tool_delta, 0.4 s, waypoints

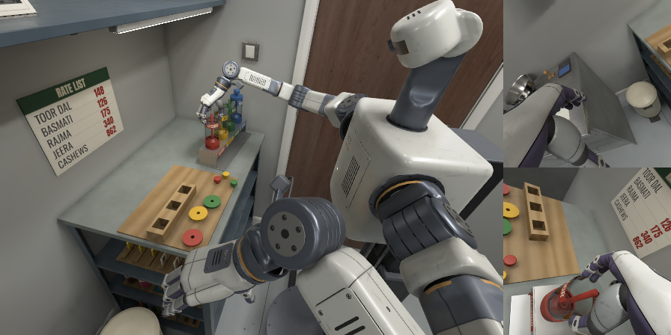R -140 510 994, 1 100 0, -82 0 -57, 60, tips 15 9 124, 24 83 125, 7 84 125, -10 40 62, -21 39 56. L -33 403 192, 0 100 0, 100 0 -8, 96, tips 15 12 123, 21 -106 124, 4 -106 125, -13 -107 122, -28 -104 102. Base. Camera 1589, 4 61 79, 100 -7 0

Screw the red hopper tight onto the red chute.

R500500502499500592485t501518498i499490499m500491498r500500497l500500497 L500499500 B500500500
